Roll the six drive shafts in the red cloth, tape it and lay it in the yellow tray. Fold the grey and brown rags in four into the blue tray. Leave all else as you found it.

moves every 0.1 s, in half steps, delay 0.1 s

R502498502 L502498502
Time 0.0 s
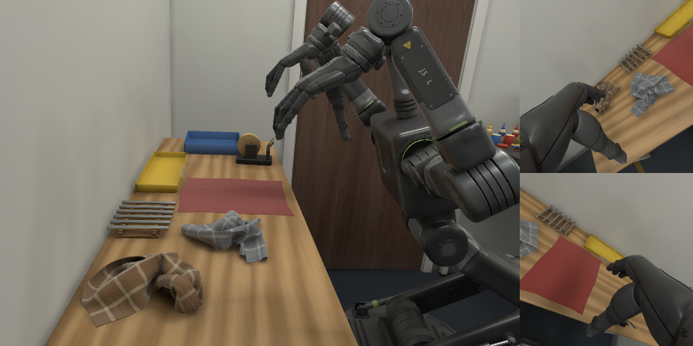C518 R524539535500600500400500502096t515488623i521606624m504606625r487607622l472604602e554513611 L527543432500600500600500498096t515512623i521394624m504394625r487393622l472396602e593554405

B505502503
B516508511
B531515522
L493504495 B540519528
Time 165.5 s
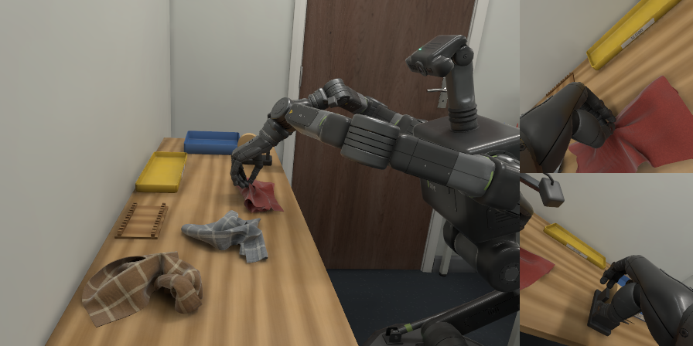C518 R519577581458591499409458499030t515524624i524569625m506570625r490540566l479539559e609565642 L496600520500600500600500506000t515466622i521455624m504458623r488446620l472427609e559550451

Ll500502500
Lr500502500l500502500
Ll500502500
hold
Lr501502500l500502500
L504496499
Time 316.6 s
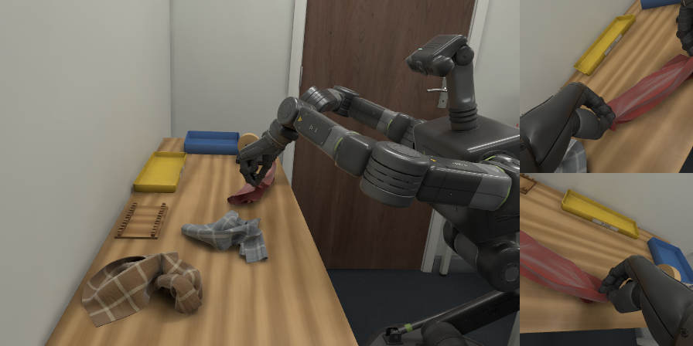C518 R515595555495599487404499528000t514558613i521548621m505546613r490540566l479540559e578555624 L504593505504599510592501461000t513455622i522448626m505449625r489457556l478458551e563557421

R513510494 L518514493
R513510494 L516514493
R511508494 L515512495
R511508496 L513512494
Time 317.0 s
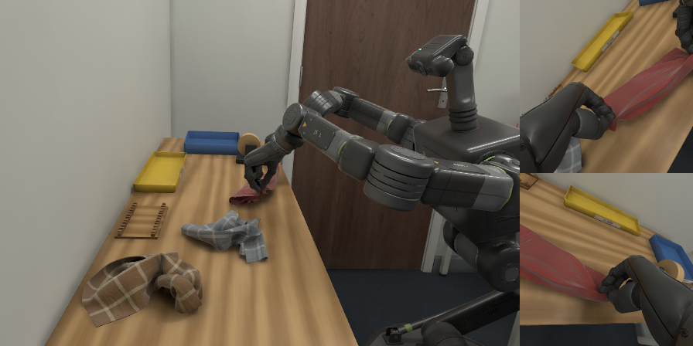C518 R517598554495599487404499528000t514558613i521548621m505546613r490540566l479540559e578556625 L507597504504599510592501461000t513455622i522448626m505449625r489457556l478458551e564557419

R511508496 L513512494
R511508496 L511512496
R511508496 L511510496
R509508498 L509510496
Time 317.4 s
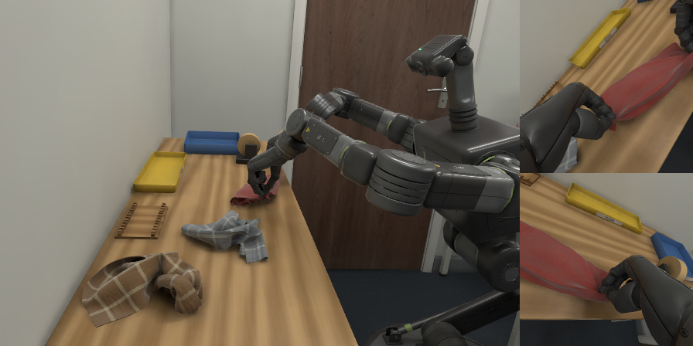C518 R519600553495599487404499528000t514558613i521548621m505546613r490540566l479540559e578557625 L509600503504599510592501461000t513455622i522448626m505449625r489457556l478458551e565559417

R509508498 L509510496
R505506497 L504510499
R500506498 L502508500
R498506500 L498506500
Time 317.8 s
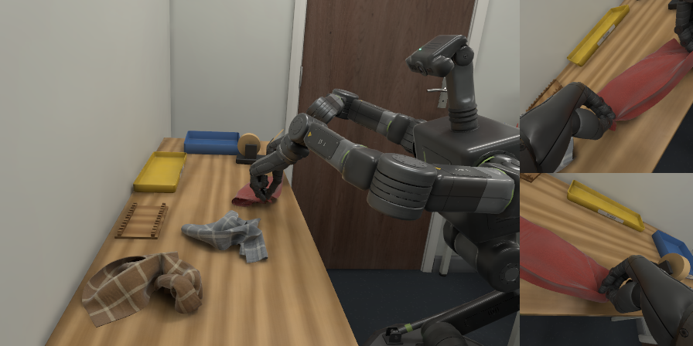C518 R520602553495599487404499528000t514558613i521548621m505546613r490540566l479540559e578558625 L510602503504599510592501461000t513455622i522448626m505449625r489457556l478458551e565560416

R498504502 L498506500
R498502500 L498504500
R498500500 L500502500
hold
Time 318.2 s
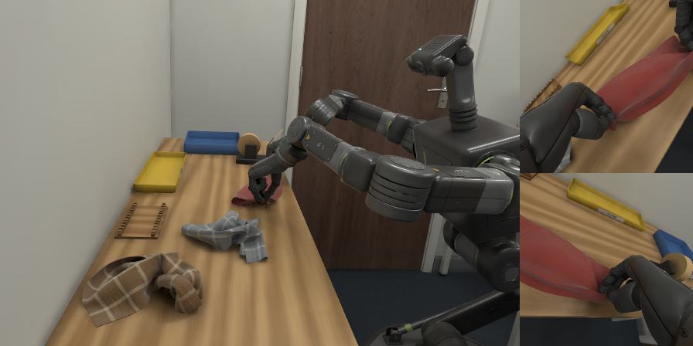C518 R520604553495599487404499528000t514558613i521548621m505546613r490540566l479540559e578558625 L510604503504599510592500461000t513455622i522448626m505449625r489457556l478458551e565561417

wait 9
R502498498
hold
hold
hold
hold
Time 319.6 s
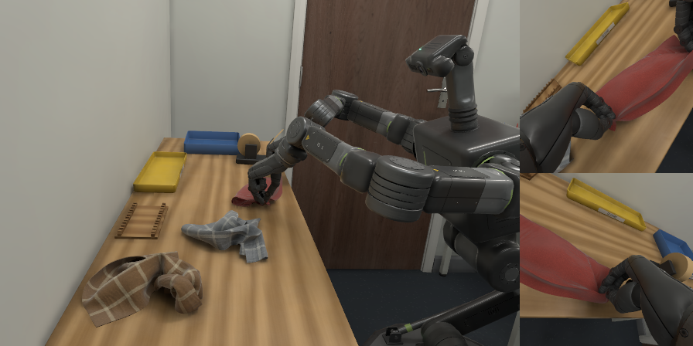C518 R519604553495599487404499528000t514558613i521548621m505546613r490540566l479540559e578558625 L510604503504599510592501461000t513455622i522448626m505449625r489457556l478458551e565561417

hold
Ri500550504
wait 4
Rt497438511i502546506m500517512
Rt497434509i501551504m500518510 Lt505478489i498514493m500510493r500501501l501501501
Rt496431508i500556502m500525510 Lt503497497i501497499m501496498r500502504l501502503
Rt495429507i499560499m500526510 Lt501517502i500486501m500484501r500501506l501501505
Rt500420504i498561499m501535511 Lt500523503i499483500m500483501r500502508l501502507
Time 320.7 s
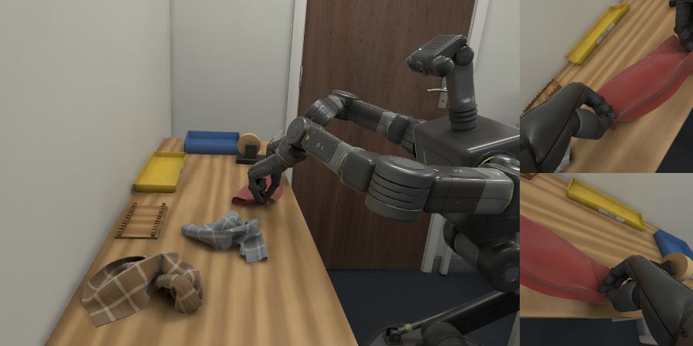C518 R519604553495599487404499528000t514558614i521548621m505546614r490540566l479540559e578558625 L510604503504599510592501461000t515455622i525447626m508448625r490458557l478459552e565561417

Rt499420504m500535511 Lt499524503i499484499m499483501
Rt501419504i497560499m501534511 Lt500511501i500492499m499493500
Rt499419504i497560499m500532512 Lt500503500i500498500r500500502
Rt501418504m501531511 Lt500499500
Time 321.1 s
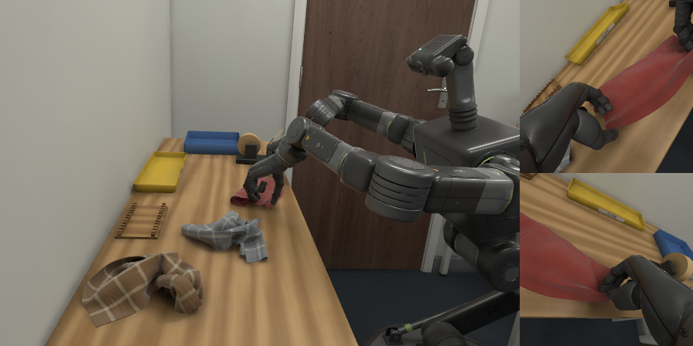C518 R519604553495599487404499528000t514560614i521550622m505550613r490540566l479540559e578558625 L510604503504599510592501461034t515478625i524429625m506429625r490460565l479461559e565561417

Rt499419504i496559499m500531511
Rt501418504m501531511
Rt501418504m500531511
Rt501419504m501530511
Rt500419504
hold
Rt501419504
Rm500530511
Rt500420504m501530511
Rt502420504
hold
Rt500421504
Rt502421504
Rt500422504
Rt502422504
Rt500423504
Rt500424504i496559499
Rt498428505
Rt499428505
hold
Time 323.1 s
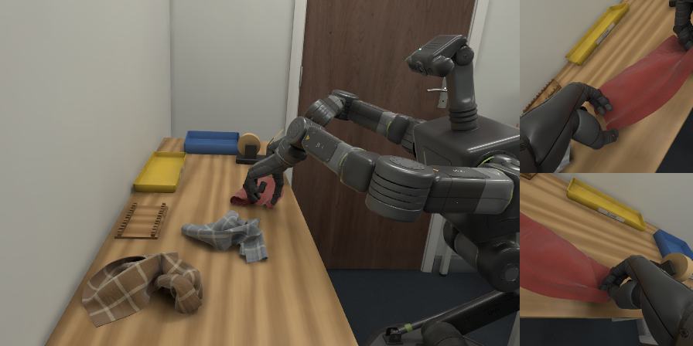C518 R519604553495599487404499528000t514561615i521550621m504551613r490540566l479540559e578558625 L510604503504599510592501461032t515477625i524430626m506429625r490460566l479461559e565561417

Rt498428505m501528510
Rt499428505i496561499m500531512
Rt498428505m501528512
Rt499429505m501527511
Rm500530512
Rm501528512
Rt499429505m501527511
Ri496562499m500530512
Rm501527512
Rm501527511
Rm500526511
Rm501525511
hold
hold
hold
hold
hold
hold
hold
hold
hold
hold
hold
hold
Ri497562499
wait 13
Rt502433507i498555502m500518510
Rt503437508i500511503m500510506
Ri500513504m500512507
Rm500512507
Ri499513505m500512507
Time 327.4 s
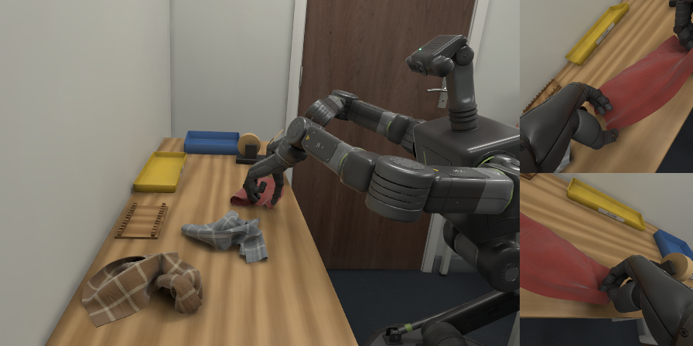C518 R519604553495599487404499528000t514558614i521547620m505549611r490540566l479540559e578558625 L510604503504599510592501461032t515477625i524430626m506429625r490460566l479461559e565561417

Ri499513504m500512507
Ri499512504
Ri499512504m500512507
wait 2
Ri499511503m501491491
hold
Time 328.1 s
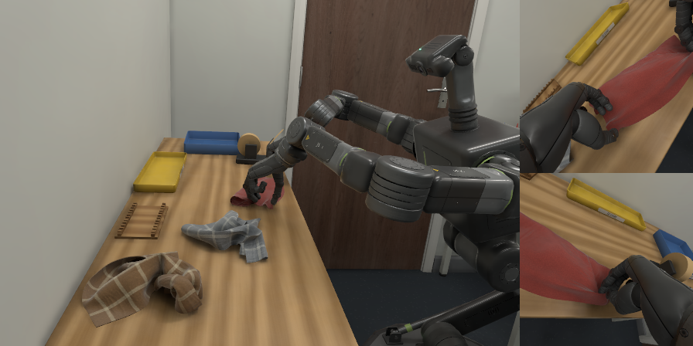C518 R519604553495599487404499528000t514556613i521546620m505548612r490540566l479540559e578558625 L510604503504599510592501461032t515477625i524430626m506429625r490460566l479461559e565561417

Rm501491491
Ri499511504m501490491
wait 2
Ri499510503m500490491
hold
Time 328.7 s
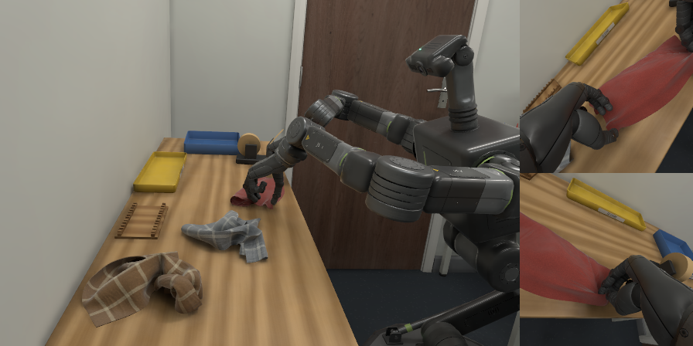C518 R519604553495599487404499528000t514555614i521545620m505544612r490540566l479540559e578558625 L510604503504599510592501461032t515477625i524430626m506429625r490460566l479461559e565561417

hold
R502494498i499510503
R500490498
R500486500
R498486500
R500486500
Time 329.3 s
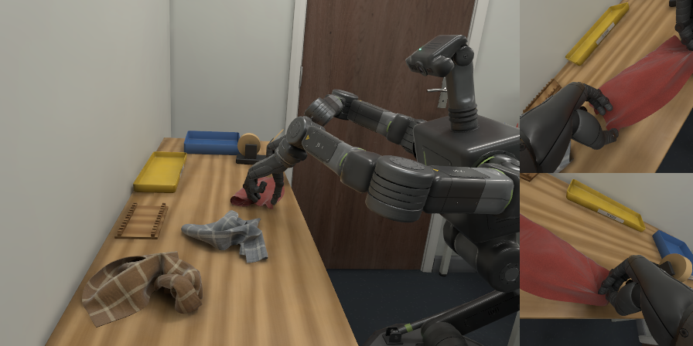C518 R519603553495599487404499528000t514555613i521544620m505544612r490540566l479540559e578558625 L510604503504599510592501461032t515477625i524430626m506429625r490460566l479461559e565561417

R500488498
hold
hold
hold
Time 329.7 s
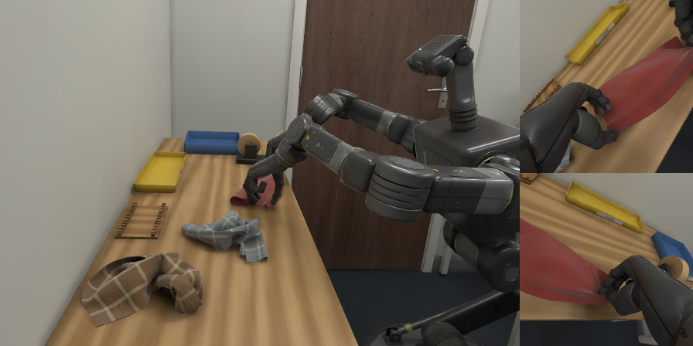C518 R519601553495599487404499528000t514555613i521544620m505544612r490540566l479540559e578557625 L510604503504599510592501461032t515477625i524430626m506429625r490460566l479461559e565561417

Rt505449511i500513504m500492494
Rt526463511i501535506m500504504r500500505l500500501
Rt553484501i506569499m499545518r498510535l499500516
Rt562515482i509590484m498583510r493552554l492520540
Rt553535466i506590480m498605489r493596531l483562538
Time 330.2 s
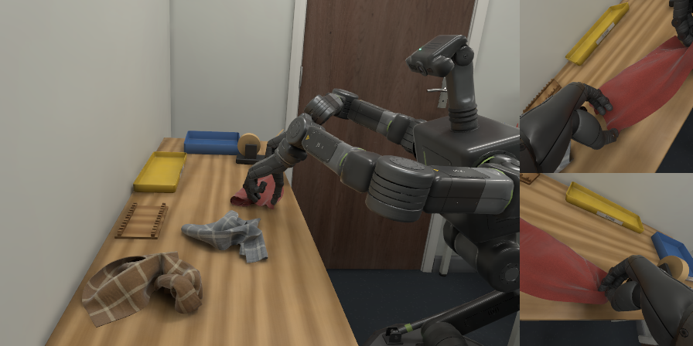C518 R519601553495599487404499528000t516562615i523553623m504554620r490541587l478538568e578557625 L510604503504599510592501461032t515477625i524430626m506429625r490460566l479461559e565561417

Rt538537461i505578475m501574474r495589502l480578513
Rt500535467i497523482r499552482l484561489
Rt487516488i498508492m501509491r500515489l496525486
Rt494505496r499508492l502507493
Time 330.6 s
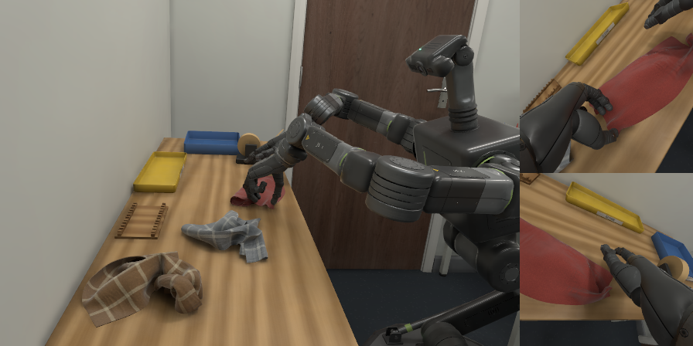C518 R519601553495599487404499528031t561600576i528641600m504651604r483637605l458617592e578557625 L510604503504599510592501461032t515477625i524430626m506429625r490460566l479461559e565561417

Rt495502499r499506494l502504495
Ri500501499l501505495
Rt499501500r500503498
hold
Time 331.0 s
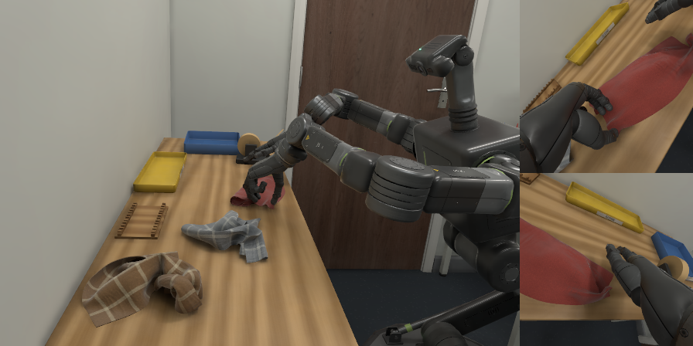C518 R519601553495599487404499528030t555603574i527644597m504653602r482644598l460623585e578557625 L510604503504599510592501461032t515477625i524430626m506429625r490460566l479461559e565561417

L500496498
L502492498
Rt501500500 L503486496
L505480495
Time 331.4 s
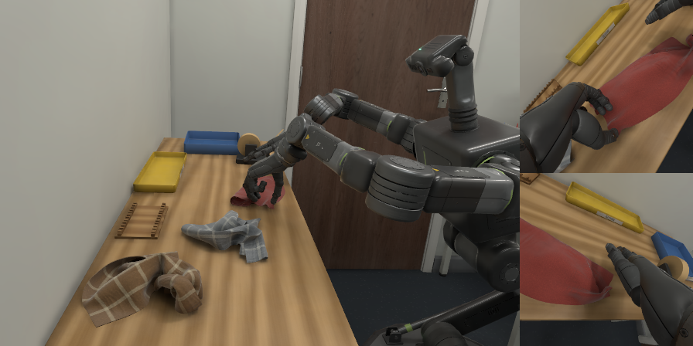C518 R519601553495599487404499528029t556604574i527644597m504653602r482645598l460623585e578557625 L510603503504599510592501461032t515477625i524430626m506429625r490460566l479461559e565561417

L505476493500502502500
Rt497501500 L509476494501504504500
Rt496501500 L514478492502504509500
Rt497501500 L518480489502506513500e512492478
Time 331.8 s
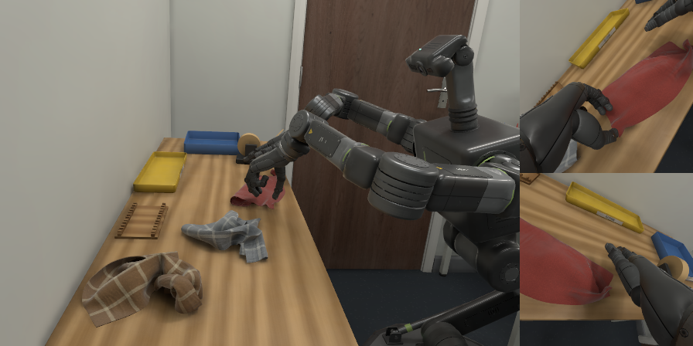C518 R519601553495599487404499528029t556604574i527644597m504653602r482645598l460623585e578557625 L511599502502599510591503459032t515477625i524430626m506429625r490460566l479461559e565559416

Rt502499500 L518482489502506513500e515490474
Rt502499500 L516486491502506511500
L511490494501504506500
hold
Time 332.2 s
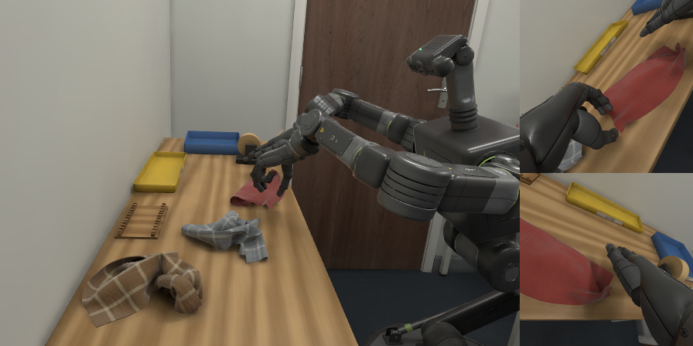C518 R519601553495599487404499528030t555604574i527644597m504653602r482645598l460623585e578557625 L513596501494599512589511456032t515477625i524430626m506429625r490460566l479461559e568558411

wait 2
Lt502499500i500498500
Lt523488499i501485501m501491502r500501504l500500501
Lt545469488i503454492m501470504r499496528l500500512
Lt549450472i502443482m499438492r496459552l494486536
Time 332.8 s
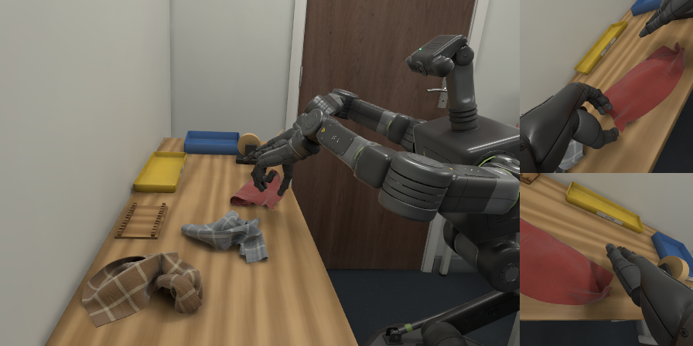C518 R519601553495599487404499528030t555604574i527644597m504653602r482645598l460623585e578557625 L514596500494599511589511456033t520475625i524426626m506428626r490460567l479461559e568558410

Lt528440458i501447474m498436482r493407535l484446541
Lt498446459i500472482m498455479r494402503l480421516
Lt488467474m499480486r496435480l485432491
Lt492486488i500494493m499490491l495468485
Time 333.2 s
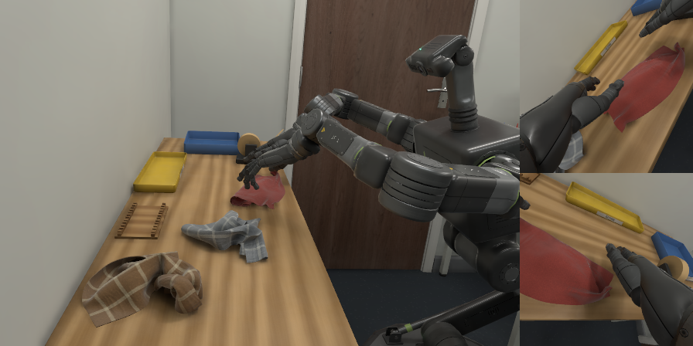C518 R519601553495599487404499528030t555604574i527644597m504653602r482645598l460623585e578557625 L513596500494599511589511456036t569412586i526363604m505358613r484379615l464414605e568558410

Lt494495497m500493492r499493493l501491493
R504498499 L504500499500502502500t496498499l501495495
R511500494504496501500 L506504499499504504500t496499501r500498498
R521500488509492504500 L511512498499506506500m500499499l500498497
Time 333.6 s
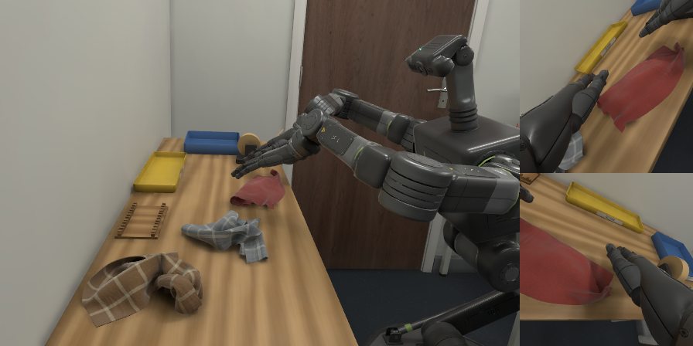C518 R519601553495599487404499528030t555604574i527644597m504653602r482645598l460623585e578557625 L514596500493599511589511455029t557397574i526357597m505348603r482356598l460379588e569558410

R534502480513488506500 L517522497498512510500t499500500
R543504475517484507500e490486488 L523530498496516511500t500499499
R550506471521480508500 L527536497496518513500
R548508470521480510500 L527536499496518513500
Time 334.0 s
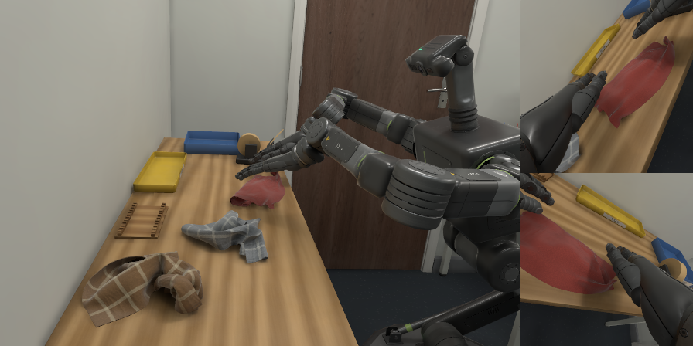C518 R525602550492600495402494520030t555604574i527644597m504653602r482645598l460623585e577556624 L516601500488599510584515448030t555396575i526357597m505347602r482355597l460378585e570560408

R542514469517480509500 L523536498496516513500
R530516469513480508500 L516530499496512509500
R518520469509480508500 L510526500497508506500
R507524471504482509500 L506522499
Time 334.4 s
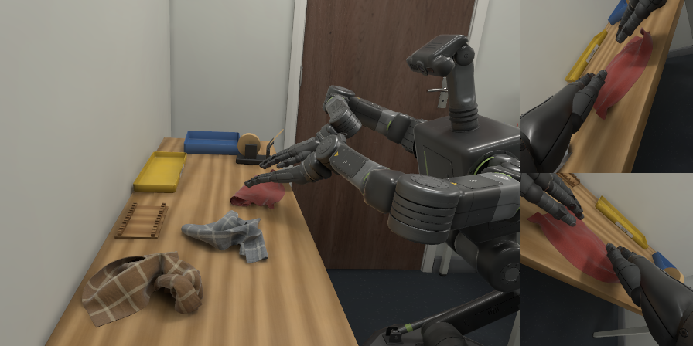C518 R533605545485599506401485504030t555604574i527644597m504653602r482645598l460623585e573555620 L520608500480598509576521439029t556396574i526357597m505347602r483355597l460377585e571565405

R501526474501484508500 L502518498
R498524479499488506500 L500514498
R499520486499492504500 L500512498
R499516492 L502510500
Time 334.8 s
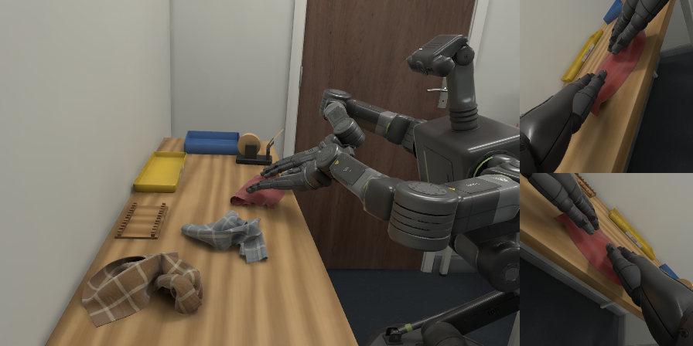C518 R533610539479598505402480492030t555604574i527644597m504653602r482645598l460623585e570558617 L521612500480598508575521437029t556396574i526357597m505347602r483355597l460377585e571568404

R501514496500498500500 L502506500
R500514498 L502506500
R502512500 L502506498
R502510500 L502504498
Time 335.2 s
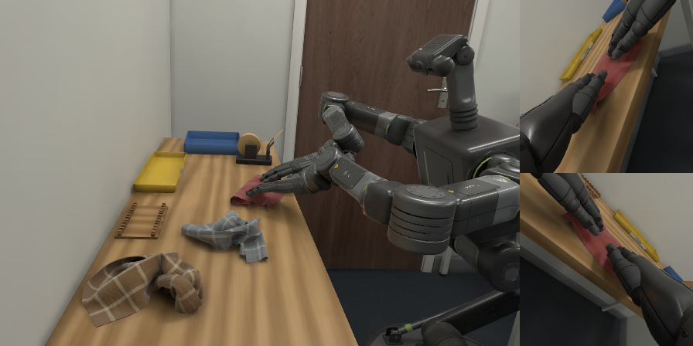C518 R533614538478598505403479490030t555604574i527644597m504653602r482645598l460623585e569560617 L521614500480598508575521437029t556396574i526357597m505347602r483355597l460377585e571569404

R502506500 L502502498
R502504500
hold
Rm501499502
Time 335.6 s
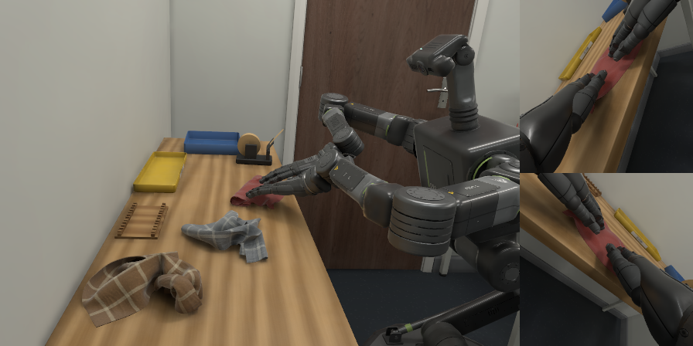C518 R533615538478597505403479490030t555604574i527644597m504654601r482645598l460623585e569561617 L521615500480598508575521437030t556396574i526357597m505346601r483355597l460377585e571570404

Lm500501502
L500500500500500500500
hold
Rm500497503 Lm499502502
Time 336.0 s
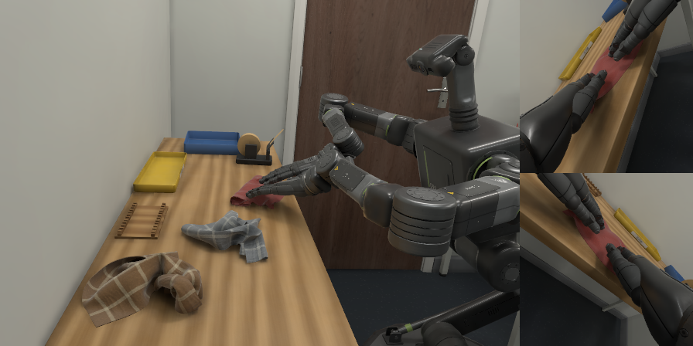C518 R533616538478597505403478490031t555604574i527644597m504655600r482645598l460623585e569561617 L521616500479597508575521437030t556396574i526357596m505345601r483355597l460377585e571570404

Lm499502503
hold
R498500500m501497503 L500498500
R496500501 L496498501m500503503
